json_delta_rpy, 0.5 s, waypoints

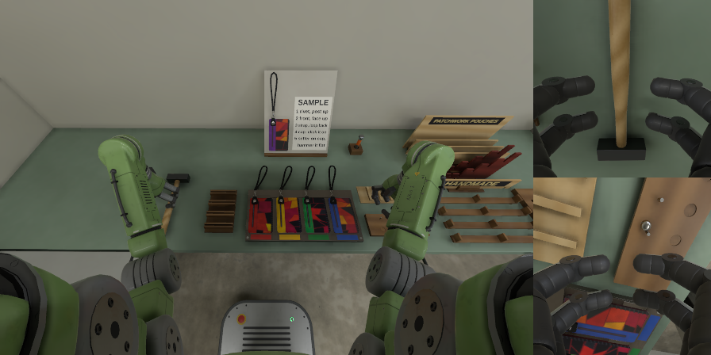R 446 -403 886, -1 0 -100, -95 -30 1, 18, tips 18 -17 130, 18 17 130, -18 17 131, -18 -17 131. L 459 362 892, -1 1 -100, 4 100 1, 45, tips 18 31 131, 18 -31 131, -18 -30 130, -18 31 130. Base. Head 0 54. Camera 106 0 1537, 58 0 -81, 0 -100 0

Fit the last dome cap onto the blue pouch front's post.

{"right": {"position": {"x": -7.9, "y": -58.0, "z": -28.4}, "rotation": {"roll": 0.3, "pitch": -0.7, "yaw": 17.9}, "thumb": {"thumb_x": 0.0, "thumb_y": 0.1, "thumb_z": 0.0}, "index": {"index_x": 0.0, "index_y": -0.1, "index_z": 0.1}, "middle": {"middle_x": 0.0, "middle_y": 0.1, "middle_z": -0.1}, "ring": {"ring_x": 0.0, "ring_y": -0.1, "ring_z": -0.1}}, "left": {"position": {"x": 0.2, "y": -0.3, "z": 0.0}, "rotation": {"roll": 0.1, "pitch": 0.0, "yaw": 0.0}, "thumb": {"thumb_x": 0.0, "thumb_y": 0.0, "thumb_z": -0.1}, "index": {"index_x": 0.0, "index_y": -0.8, "index_z": -0.3}, "middle": {"middle_x": 0.0, "middle_y": -0.9, "middle_z": -0.3}, "ring": {"ring_x": 0.0, "ring_y": 1.1, "ring_z": -0.1}}}
